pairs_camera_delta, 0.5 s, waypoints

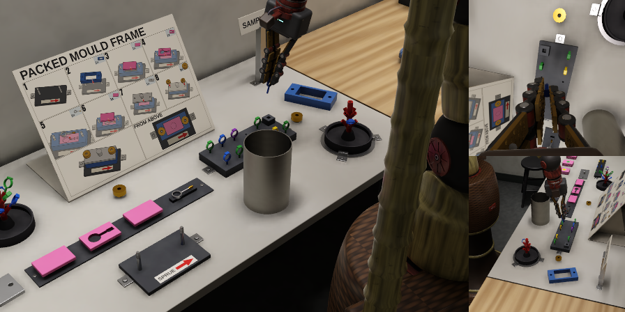R 86 -186 1533, -18 75 63, 79 50 -37, 7. Camera 1739, -1 -81 -59

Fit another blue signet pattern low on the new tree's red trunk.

position x=+206 y=+4 z=-3 rotation rx=+7.6 ry=-27.9 rz=+2.1 grip=-7
